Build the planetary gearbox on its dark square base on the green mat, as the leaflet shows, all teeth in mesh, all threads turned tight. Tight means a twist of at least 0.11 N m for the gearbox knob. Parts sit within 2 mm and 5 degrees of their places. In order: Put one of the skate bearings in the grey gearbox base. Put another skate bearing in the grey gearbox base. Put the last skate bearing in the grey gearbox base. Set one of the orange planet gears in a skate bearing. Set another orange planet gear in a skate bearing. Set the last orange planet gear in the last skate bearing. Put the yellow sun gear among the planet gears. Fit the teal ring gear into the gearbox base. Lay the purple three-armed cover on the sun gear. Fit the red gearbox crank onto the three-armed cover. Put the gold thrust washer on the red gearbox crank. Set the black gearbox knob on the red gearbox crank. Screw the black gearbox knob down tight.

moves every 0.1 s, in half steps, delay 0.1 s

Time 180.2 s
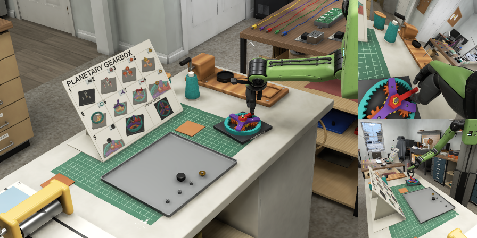C531 R551754673500600500504500600024t515527625i524566626m506566625r490540566e619691624

hold
R501500498
hold
Rt500506500i500495500m500496500
Rt500507500i500494500m500495500
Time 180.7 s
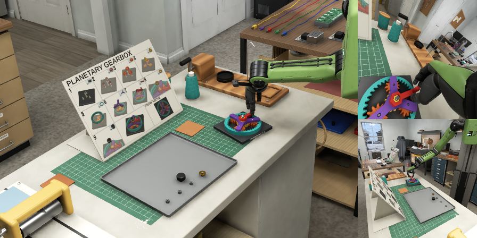C531 R551755673500600500500500600024t515527625i524566626m506566625r490540566e620691623

Rt500507500i500494500m500495500
Rt500506500i500494500m500495500
Rt500506500i500494500m500495500
Rt500506500i500494500m500495500
Rt500501499i500498499m500495500
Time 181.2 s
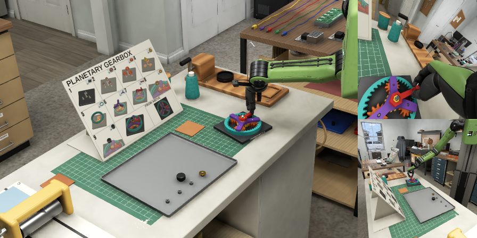C531 R551755673500600500500500600008t515536625i524558626m506559625r490540566e620691623

Rm500497500
Rt501509498i499495499m500498499
Rt501514496i498494498m500498498r500500497
hold
R500500500i498494498m500497498r500500497
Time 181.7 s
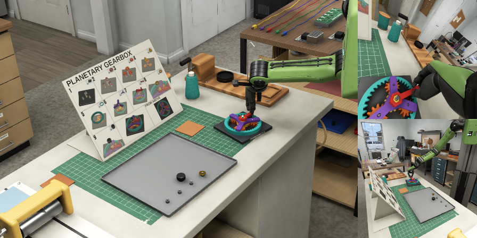C531 R551755673500600500500500600004t515537625i524556626m506556626r490540565e620691623

Ri499493498m500496498r500500497
hold
Rr500500497
Rr500501497
R502496497500502500500t501511497
